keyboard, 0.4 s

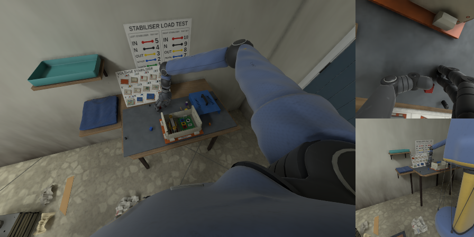R -117 778 705, -12 99 -7, -84 -14 -52, 22, tips 0 22 140, 15 67 178, -15 67 178. Base. Head -17 53. Camera 1583, 0 80 60, 100 0 0

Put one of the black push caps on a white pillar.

> r9 w1 x2
